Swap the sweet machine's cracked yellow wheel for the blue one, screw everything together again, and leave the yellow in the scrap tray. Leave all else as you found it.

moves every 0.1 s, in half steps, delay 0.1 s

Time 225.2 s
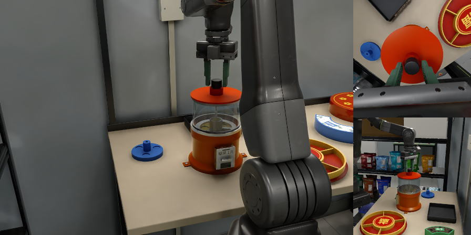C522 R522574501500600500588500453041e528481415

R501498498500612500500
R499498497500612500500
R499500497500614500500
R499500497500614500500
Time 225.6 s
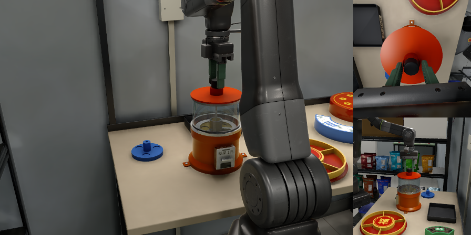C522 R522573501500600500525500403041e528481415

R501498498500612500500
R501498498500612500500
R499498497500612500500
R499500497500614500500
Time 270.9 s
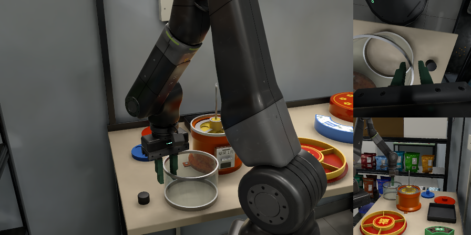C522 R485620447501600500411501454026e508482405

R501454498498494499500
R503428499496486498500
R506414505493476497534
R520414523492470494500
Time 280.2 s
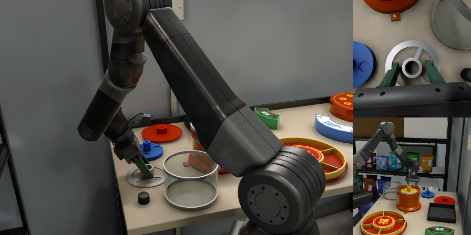C522 R470634481546588510520500402060e476509430

hold
hold
R501478498
R503456499
R510434502
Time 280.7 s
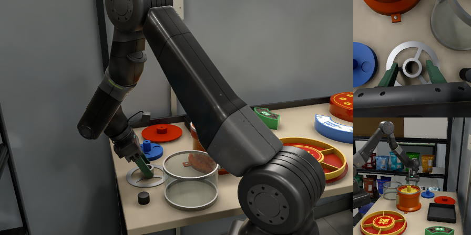C522 R470631481546588510521500402060e476508429

R522420506500500500487
R536410512
R550408517
R555406519
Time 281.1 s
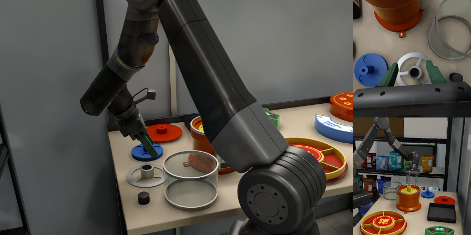C522 R475614483546588510521500402052e485499425

R555406519
R555408519
R555408519
R557406520
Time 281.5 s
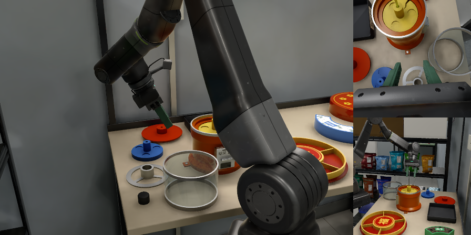C522 R487594488546589510521500402047e499490420

R557406520
R555408519
R555408519
R555408519
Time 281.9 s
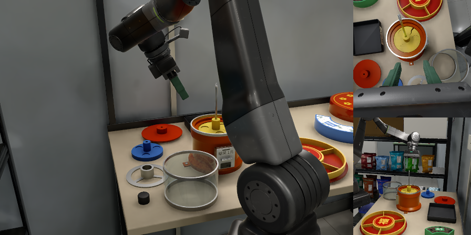C522 R499574492546589510521500402047e510484414

R557414520
R562436522
R570464526
R571502527
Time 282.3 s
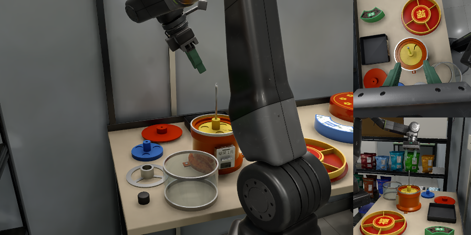C522 R512559497545589510521500402047e518481410

R564536523
R542568513
R520588505
R504600500
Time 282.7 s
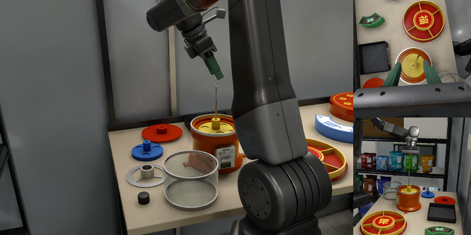C522 R523569502546588509520500402047e521481414

R501602498
R499594497
R499578497
R500554496
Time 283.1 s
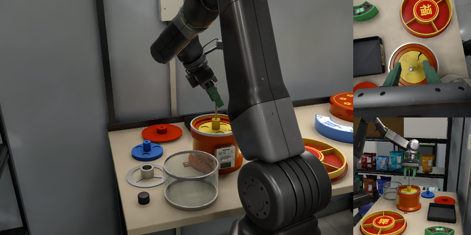C522 R524590502546588509520500402047e517485422

R501534498
R501516498
hold
hold
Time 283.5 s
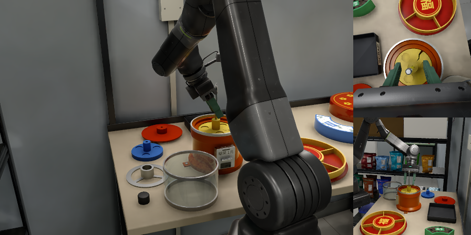C522 R524596502546588510521500402047e515488427

R500508496
R500520496
R501530498
R501534498
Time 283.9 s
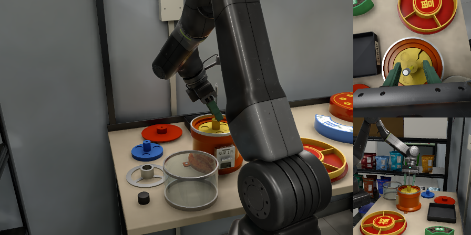C522 R523599502546588510521500402047e514488427

R501528498
R499520497
hold
R501502498
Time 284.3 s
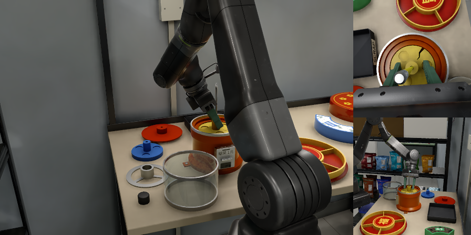C522 R523605502546588510520500402047e513490431

hold
R501498498500500500460
R501498498500500500460
R499500497500500500460
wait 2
R501498498500500500469
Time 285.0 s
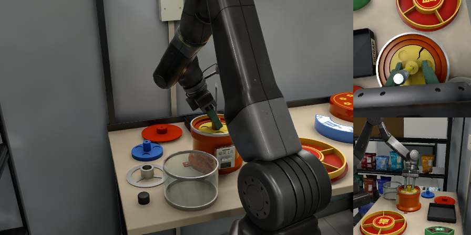C522 R523605502546588510521500402030e513491431

hold
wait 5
R501482498
R501462498
R502436496
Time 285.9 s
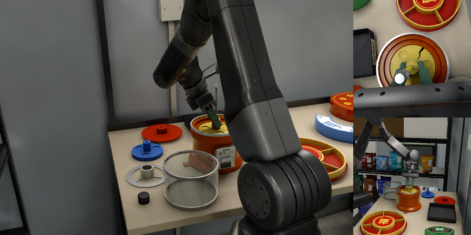C522 R523604502546588509521500402025e513490431

R500416496
R499398497
R500390500
R501388498
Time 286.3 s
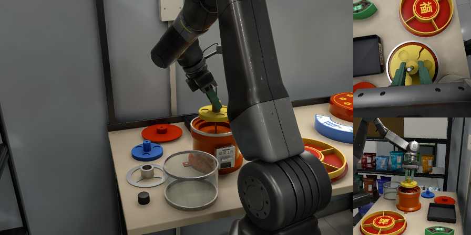C522 R523587502546588510521500402025e517485422

R501388498
R501392503
R501400512
R502420534
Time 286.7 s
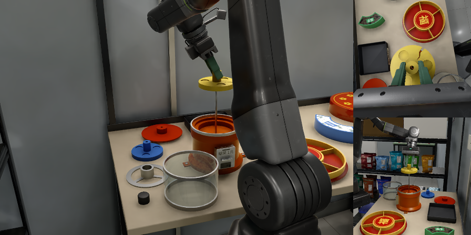C522 R523564502546588510521500402025e521481414

R503446559
R505486575
R504520577
R504554572
